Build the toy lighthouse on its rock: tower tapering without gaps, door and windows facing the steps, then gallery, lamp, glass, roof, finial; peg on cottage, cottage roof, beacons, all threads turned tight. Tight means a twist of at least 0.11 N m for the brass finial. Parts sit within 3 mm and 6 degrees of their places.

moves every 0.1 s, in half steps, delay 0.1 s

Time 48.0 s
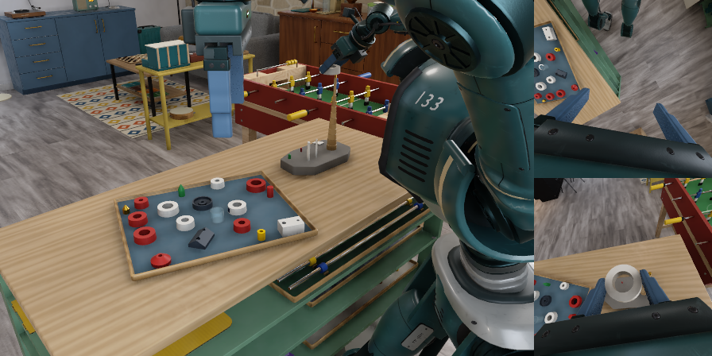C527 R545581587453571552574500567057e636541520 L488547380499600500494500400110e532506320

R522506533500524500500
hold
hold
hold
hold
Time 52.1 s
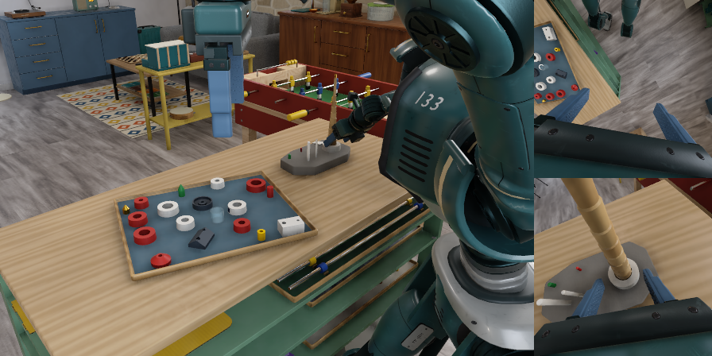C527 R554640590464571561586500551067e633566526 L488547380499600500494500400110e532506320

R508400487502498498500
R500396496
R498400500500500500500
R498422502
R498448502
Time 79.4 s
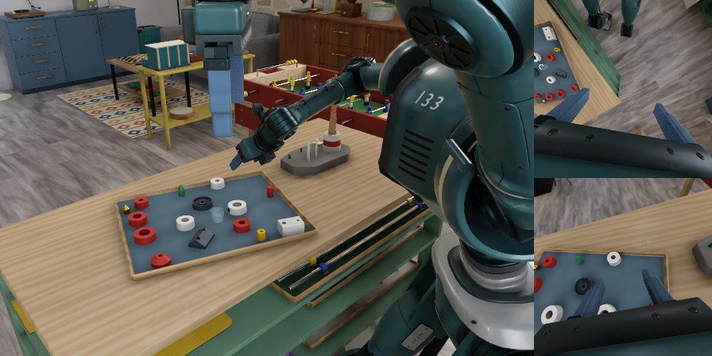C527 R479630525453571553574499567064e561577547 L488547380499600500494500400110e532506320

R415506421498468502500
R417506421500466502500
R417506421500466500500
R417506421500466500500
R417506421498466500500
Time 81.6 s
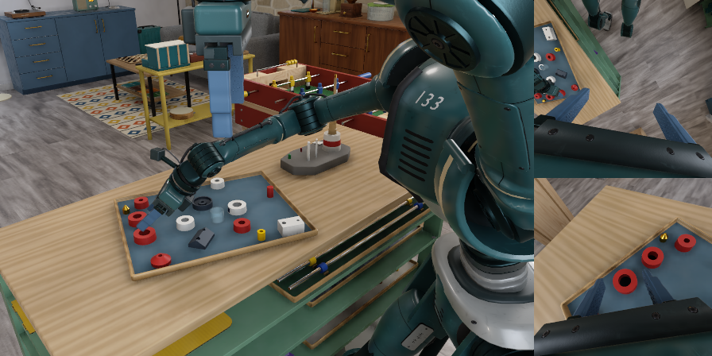C527 R427641475430571506509500600064e524594519 L488547380499600500494500400110e532506320

R488524501
R476548499
R480560498500498500500
R492548499
R500530500
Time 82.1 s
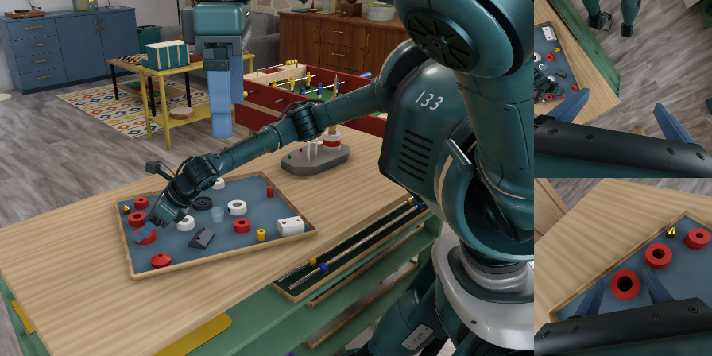C527 R423650474430571506508500600064e522597515 L488547380499600500494500400110e532506320

hold
hold
R500500500500500500460
R500500500500500500460
R500500500500500500460
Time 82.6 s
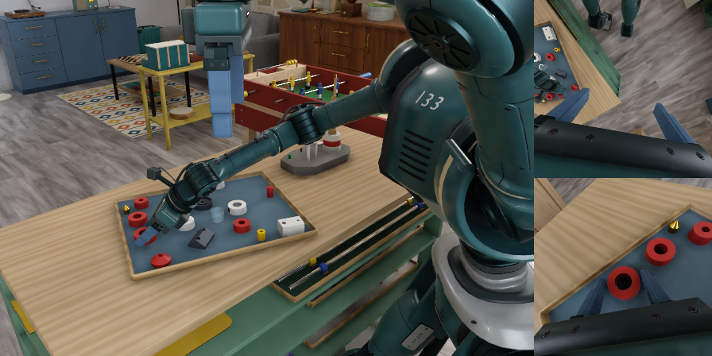C527 R423653475430571506508500600055e523598514 L488547380499600500494500400110e532506320

R500498500500500500460
R500500500500500500490
R500500500500500500490
R500500500500500500490
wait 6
R498498500
hold
hold
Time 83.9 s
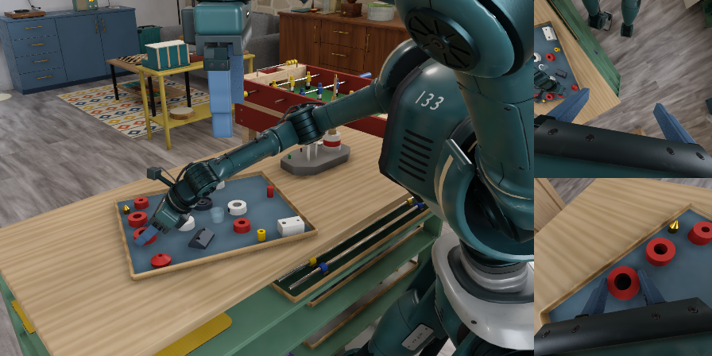C527 R423652475430571506508500600050e522598514 L488547380499600500494500400110e532506320

hold
R500470498
R500436498
R500408502
R505400505500502500500
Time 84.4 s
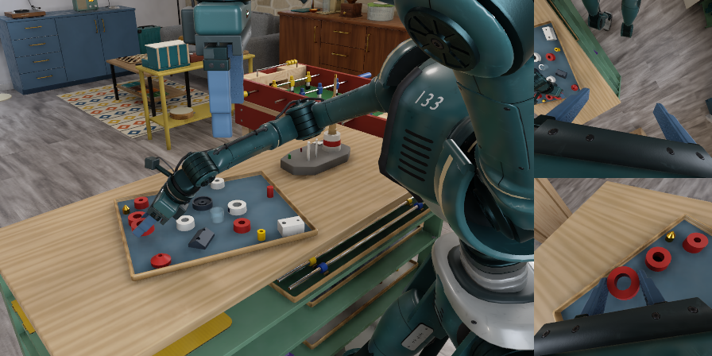C527 R423644474430571506508500600050e522596515 L488547380499600500494500400110e532506320

R518400518500508500500
R534410536500516500500
R553432559500526500500
R570452573500532500500
R577466580500534500500
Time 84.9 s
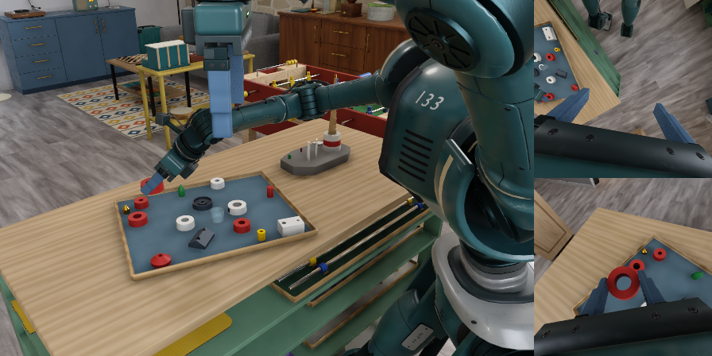C527 R432621483431570515521500598050e525587524 L488547380499600500494500400110e532506320

R579468580500536500500
R579468580500536500500
R579470580500536498500
R579470580500536498500
R579468580500536498500
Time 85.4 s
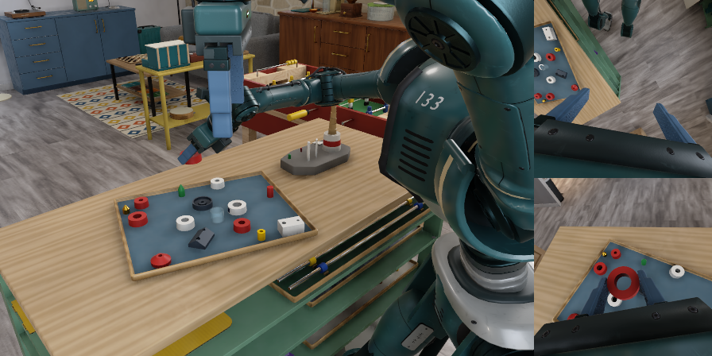C527 R452613504438571535550500587050e538582537 L488547380499600500494500400110e532506320

R581468580500536500500
R581470580500536500500
R581470580502536500500
R581468578502536498500
R581468578500536498500
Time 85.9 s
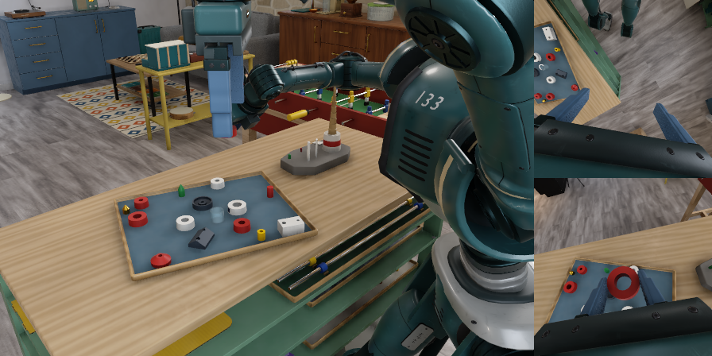C527 R472604524452570552574500567050e553574546 L488547380499600500494500400110e532506320

R581466578500536500500
R583468579500536500500
R581468576500536500500
R581468576500536498500
R582466574500534498500
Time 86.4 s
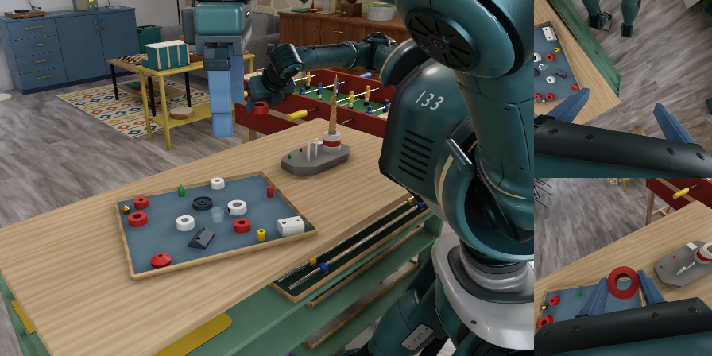C527 R494596544471571564591501541050e571563550 L488547380499600500494500400110e532506320

R582466574500534500500
R582466574500536500500e571466494
R582466574500536500500
R582468572500534498500
R582470572502534498500
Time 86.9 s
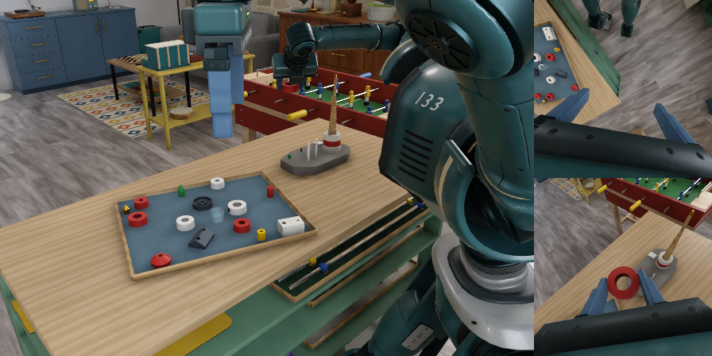C527 R515587564492571570599500511050e589553549 L488547380499600500494500400110e532506320

R582472572502536500500
R584480575500536500500
R584488575500534500500e547482481
R584496573500534500500e540488483
R582502570502534500500e530490485
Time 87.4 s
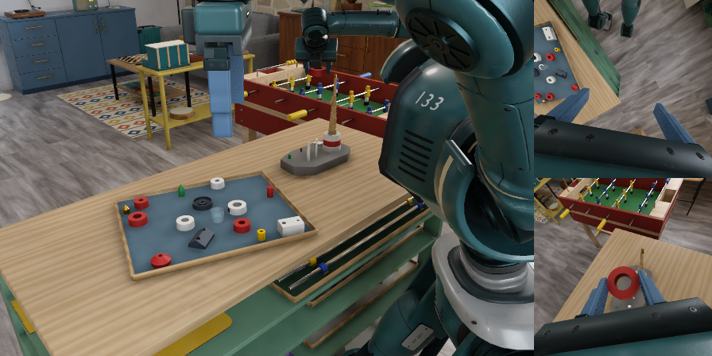C527 R537582584514571569598500479050e603546545 L488547380499600500494500400110e532506320

R567504558500528498500
R549504542500520500500
R525502523500510500500
R509500507
hold
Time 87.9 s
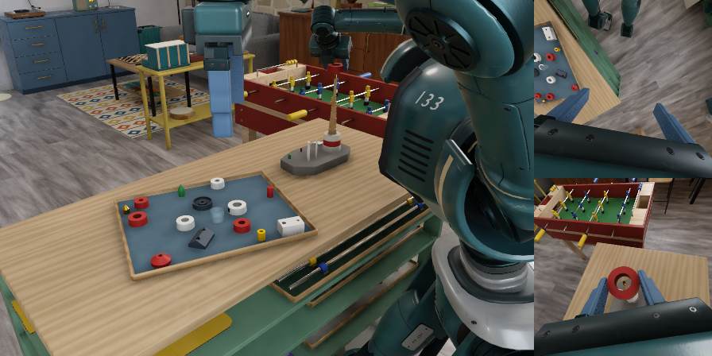C527 R550583595527571565592500461050e608545542 L488547380499600500494500400110e532506320

hold
R499500506
R501506510
R499534508
R500566502
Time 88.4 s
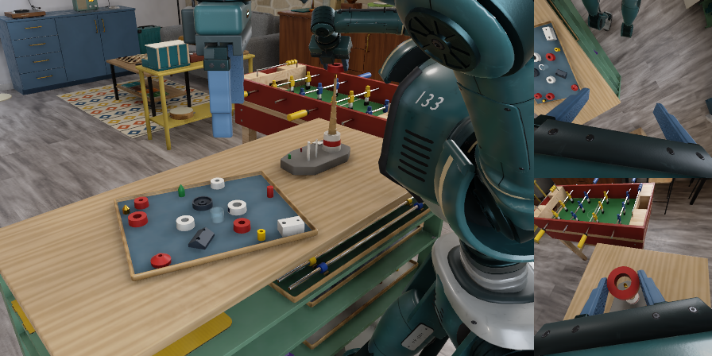C527 R550584597527571565592500462050e608544542 L488547380499600500494500400110e532506320

R500592500
R500604500
R498608500e480516512
R500608500
R500606500
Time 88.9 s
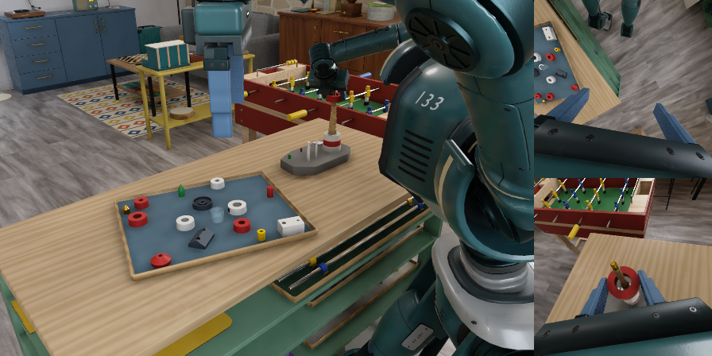C527 R550609597527571565592500461050e605546544 L488547380499600500494500400110e532506320

R500602500
R500584500
R500564498
R500546498
R498536500
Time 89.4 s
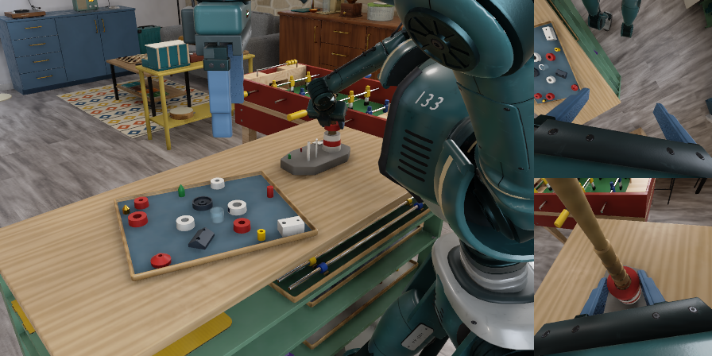C527 R550631597528571565592500461050e597550547 L488547380499600500494500400110e532506320

R500522502
hold
hold
hold
R498508500498500500515
hold
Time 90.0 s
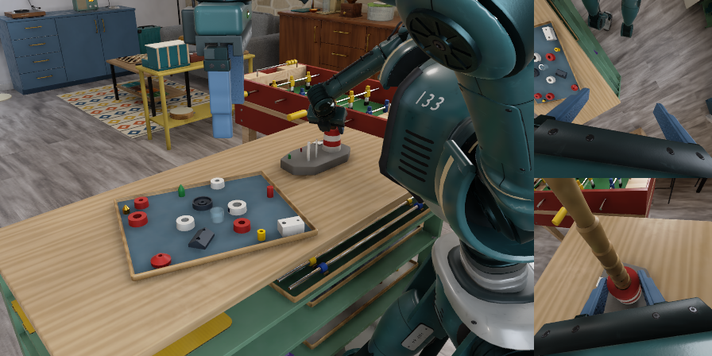C527 R550634597527570566592500461050e595551548 L488547380499600500494500400110e532506320

R500506500
hold
R497486488
R486466468
R472452448500498500500
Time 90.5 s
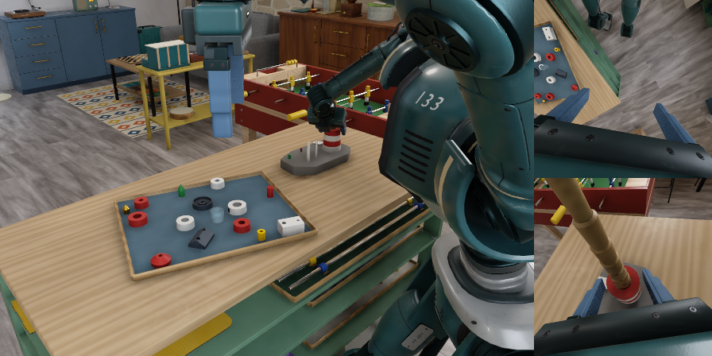C527 R550634596528571565592500461065e595551548 L488547380499600500494500400110e532506320

R460446435500494502500e512504497
R445458425496488502497
R429480423494482501500
R419498422492478501500
R415504423490478503500
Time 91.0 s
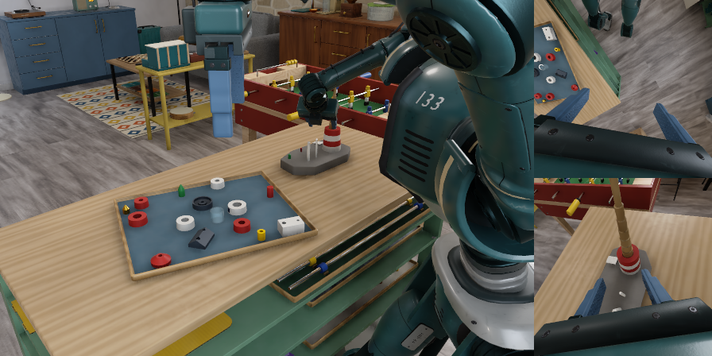C527 R538624579521573565595500469062e595552548 L488547380499600500494500400110e532506320

R415506421490476503500
R417506421490476503500
R417506421490476501500
R417506423490476501500
R415506421490476501500
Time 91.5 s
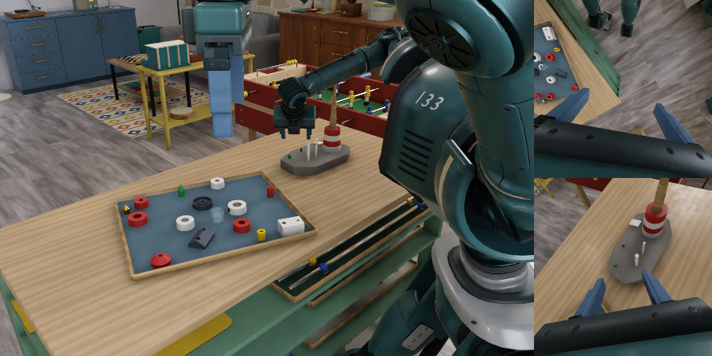C527 R516625558507579561599500490062e580560551 L488547380499600500494500400110e532506320

R417504421490476501500
R417504421490476501500
R417506421488476499500
R415506419488476499500e418526478
R417504420490476499500e421522474
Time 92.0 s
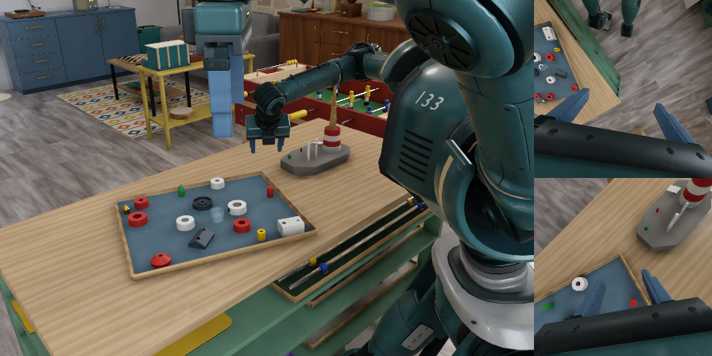C527 R494626537494584554599500512062e560569548 L488547380499600500494500400110e532506320

R417504420490474499500e423518471
R419504422490474497500
R417504421490476497500
R419504420490476499500
R419506418490476497500
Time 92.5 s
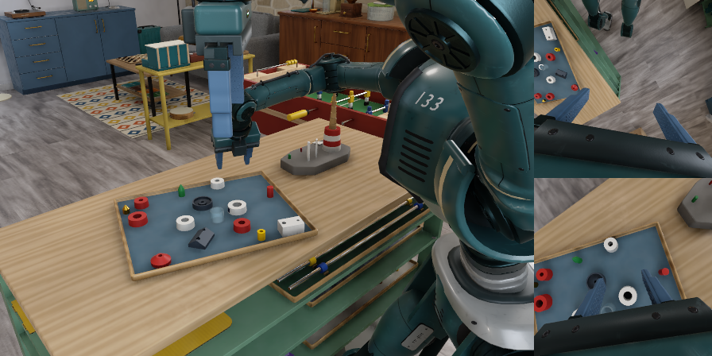C527 R473627516485589544594499533062e539574540 L488547380499600500494500400110e532506320

R419508420490476497500
R419516422490476497500
R423526424490474497500
R434534432493476495500
R450534448494482497500
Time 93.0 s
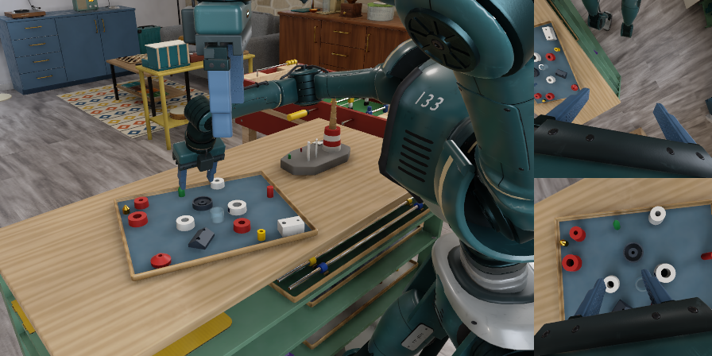C527 R452630495480593532585500553062e522578525 L488547380499600500494500400110e532506320

R470526468496488500500
R487514488
hold
hold
hold
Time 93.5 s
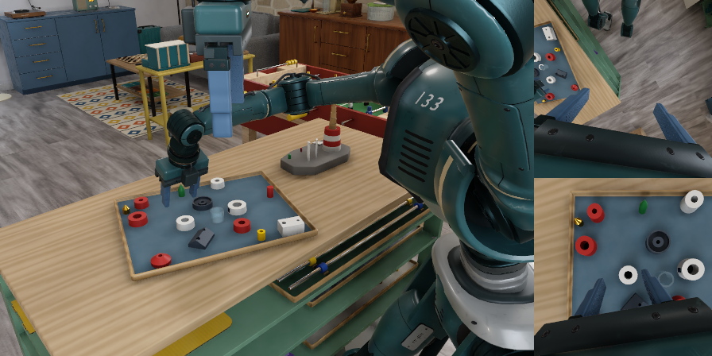C527 R445635487479594528579500561062e516581518 L488547380499600500494500400110e532506320

R523500513505492505500
R545500526511484509500
R568502536516476514500
R580502540518472518500
R586500543520470521500
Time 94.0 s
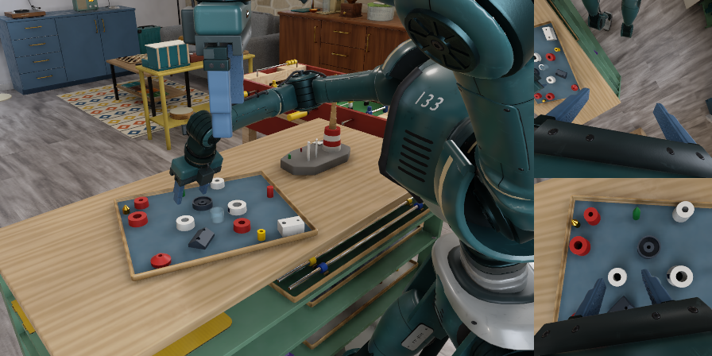C527 R452635492470590531573500569062e524580526 L488547380499600500494500400110e532506320

R584502542519470522500
R578512540517470522500
R574522535515472522500
R557526527512476518500
R540524517508482513500
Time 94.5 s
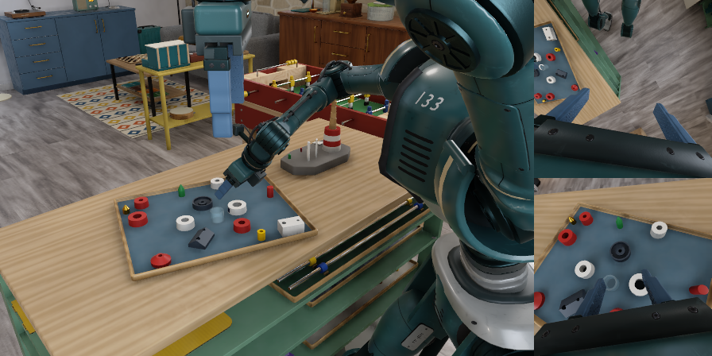C527 R473638503444576534552500585062e548578543 L488547380499600500494500400110e532506320

R519514508
R508506503500498502500
hold
R500500500500500500500
hold
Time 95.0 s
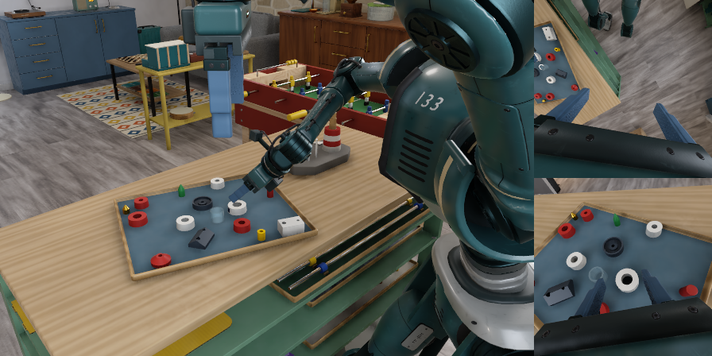C527 R479641505437571531545500589062e555577546 L488547380499600500494500400110e532506320

R498504502
R489524509
R480548516e485510492
R482556512
R491548505
R500530500
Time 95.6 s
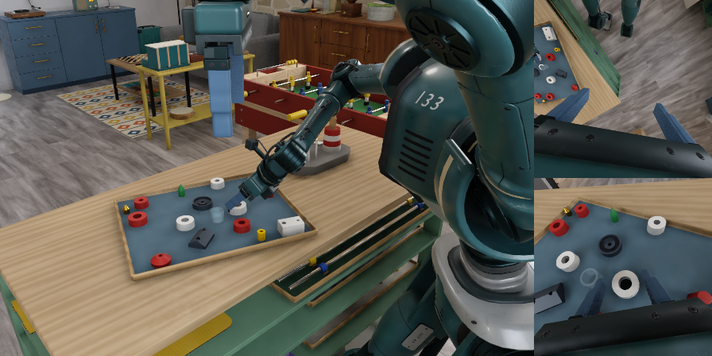C527 R476649507437571532545500589062e553579545 L488547380499600500494500400110e532506320

R502512502
hold
R500500500500500500460
R500498500500500500460
R500498500500500500460
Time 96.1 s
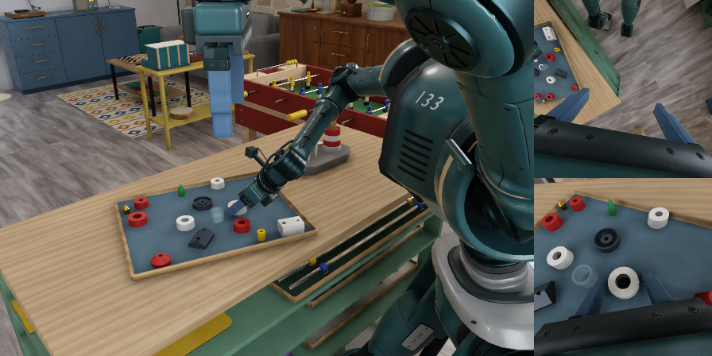C527 R476653507437571532545500589060e552581544 L488547380499600500494500400110e532506320

R500500500500500500460
R500500500500500500490
R500500500500500500490
R500500500500500500490
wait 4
R500468500
R500434500
